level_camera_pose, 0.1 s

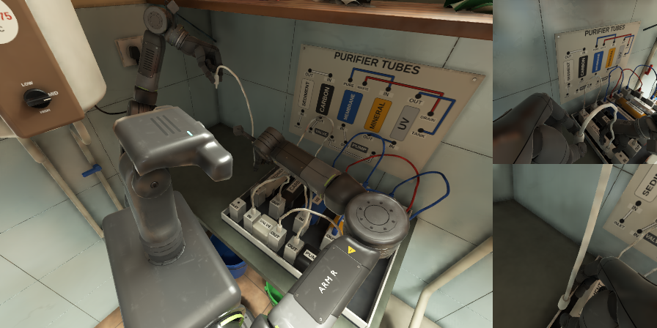R 43 522 610, -26 96 14, 44 -1 90, 31, tips 16 24 124, 24 70 125, 6 70 125, -10 40 66, -21 39 60. L -98 242 708, 32 80 -50, -84 0 -54, 2, tips 15 -35 125, 16 -59 127, 7 -45 63, -10 -44 56, -22 -42 51. Base. Camera 1569, 0 65 76, 100 0 0
R511630403474596514544499590031t500500500i500500500m500500500r500500500l500500500 L476561427532580450416500446002t500500500i500500500m500500500r500500500l500500500 B500500500

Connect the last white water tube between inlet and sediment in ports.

R509631403475596514544499590030t500499500r500501500l500500499 L476561427532580450416500446000t501483494i503518494
